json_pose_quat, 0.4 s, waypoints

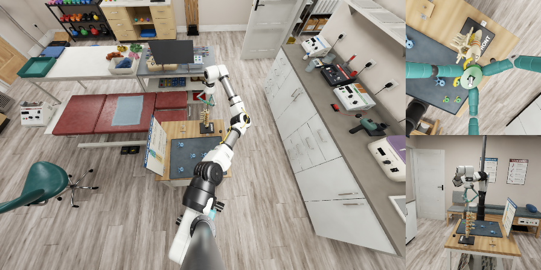R 217 -781 1175, 2 2 -100, -91 -42 -3, 29, tips 0 -22 167, 18 9 167, -18 11 167. Base. Head -69 61. Camera -5 -76 2030, 17 -44 -88, -94 -35 0
{"arm": {"position": [0.217, -0.781, 1.175], "rotation": [0.013, -0.842, 0.540, -0.004], "gripper": 0.029, "thumb": [0.000, -0.022, 0.167], "index": [0.018, 0.009, 0.167], "middle": [-0.018, 0.011, 0.167]}, "base": [0.000, 0.000, 0.000], "head": [-1.208, 1.072]}

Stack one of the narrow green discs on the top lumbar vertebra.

{"arm": {"position": [0.217, -0.781, 1.105], "rotation": [0.014, -0.842, 0.540, -0.004], "gripper": 0.026, "thumb": [0.000, -0.019, 0.166], "index": [0.016, 0.009, 0.166], "middle": [-0.017, 0.009, 0.166]}}
